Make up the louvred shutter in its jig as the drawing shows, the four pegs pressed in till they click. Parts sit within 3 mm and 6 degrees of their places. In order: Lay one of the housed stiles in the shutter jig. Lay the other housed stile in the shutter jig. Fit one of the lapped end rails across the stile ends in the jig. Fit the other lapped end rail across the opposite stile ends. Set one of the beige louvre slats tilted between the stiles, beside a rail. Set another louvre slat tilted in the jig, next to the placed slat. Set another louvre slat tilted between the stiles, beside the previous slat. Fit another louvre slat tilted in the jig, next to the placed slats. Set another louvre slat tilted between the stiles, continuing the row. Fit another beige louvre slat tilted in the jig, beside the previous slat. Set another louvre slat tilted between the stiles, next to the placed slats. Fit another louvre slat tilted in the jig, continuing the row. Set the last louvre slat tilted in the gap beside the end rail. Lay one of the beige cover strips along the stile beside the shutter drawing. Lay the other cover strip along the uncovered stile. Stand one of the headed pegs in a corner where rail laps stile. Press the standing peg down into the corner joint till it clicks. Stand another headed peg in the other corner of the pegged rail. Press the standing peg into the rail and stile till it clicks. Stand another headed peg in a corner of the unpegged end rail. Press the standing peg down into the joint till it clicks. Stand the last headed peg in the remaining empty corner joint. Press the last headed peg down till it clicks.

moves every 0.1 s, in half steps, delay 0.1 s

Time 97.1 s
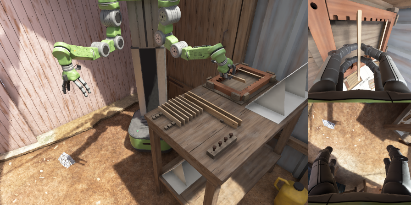C537 R370649486500600500596500471126t518426647i518574647m482574647r482426647e399611553 L613657528553577536561436547000t519506646i518490646m482490645r482507645e532625563

L607502570507502487500t500473483i500540472r500464474
L598512565505500489500
L585524558503500491500
L559532542
L535530527500502497500
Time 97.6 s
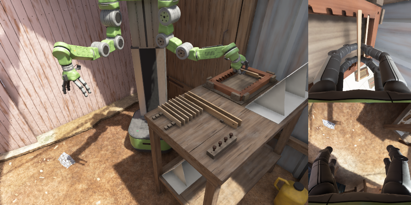C537 R370649486500600500596500471126t518426647i518574647m482574647r482426647e399611553 L638660544558571540556430543000t519506646i518490646m482490645r482507645e541628564

L516520512
hold
hold
hold
hold
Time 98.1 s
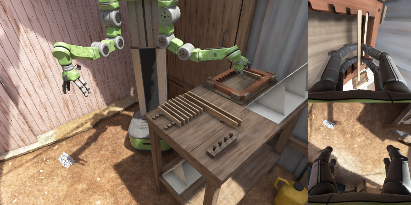C537 R370649486500600500596500471126t518426647i518574647m482574647r482426647e399611553 L642664546559571539556429543000t519506646i518490646m482490645r482507645e541629564

hold
hold
L497498503
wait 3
L503506506504500498500
L506510508506500497500
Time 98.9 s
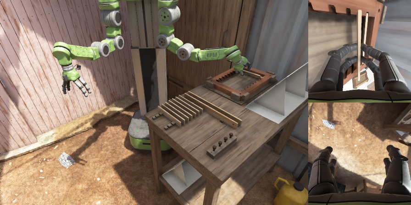C537 R370649486500600500596500471126t518426647i518574647m482574647r482426647e399611553 L642664547559570539556429543000t519506646i518490646m482490645r482507645e541630564

L500508511
L496504513
L496502510501498501500
L500502506
L502506504503496503500
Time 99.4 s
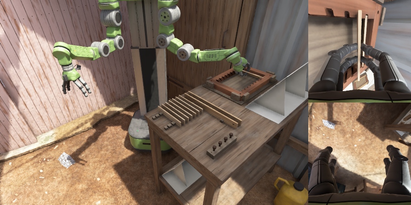C537 R370649486500600500596500471126t518426647i518574647m482574647r482426647e399611553 L642666549559569542556427541000t519506646i518490646m482490645r482507645e541630565

L502506504503496503500i500540471m500538474r500464475
L506508505
L510512507
L514518511500500500500
L515520514
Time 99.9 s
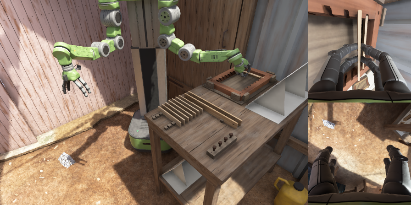C537 R370649486500600500596500471126t518426647i518574647m482574647r482426647e399611553 L644668550557569544556428541000t519506646i518490646m482490645r482507645e544630564

L516522512
L513522512
L509512508
hold
hold
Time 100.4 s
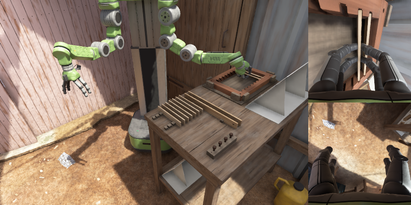C537 R370649486500600500596500471126t518426647i518574647m482574647r482426647e399611553 L648673552557569544556428540000t519506646i518490646m482490645r482507645e545631564

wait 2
Lt500479488i500532480m500530482r500472483
Lt500493497i500512495m500511496r500490496
L496498502t500501500i500499500m500499500r500501500
Lt500501500
L499498501t500501499i500499499m500499499r500501499
Lt500501499i500498499m500498499r500501499
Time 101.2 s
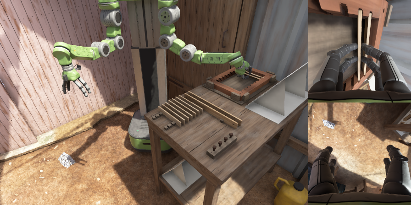C537 R370649486500600500596500471126t518426647i518574647m482574647r482426647e399611553 L647673552558569544556427540006t519509646i518488646m482488646r482510646e545632564

Lt500506500i500495500m500495500r500505500
L497494500t500507500i500495500m500494500r500507500
L486478492i500497501m500496501r500505501
L470460483i500500501m500499501
L450442469m500501501
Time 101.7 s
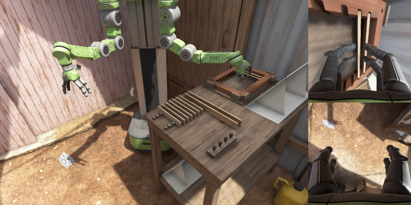C537 R370649486500600500596500471126t518426647i518574647m482574647r482426647e399611553 L644669550558569544556427540017t519516646i518483647m482483646r482516646e543631564

L432434455499500501500
L413452443496498507500t500500501
L400478436493498510500
L395494434493498510500
L393498435493498510500
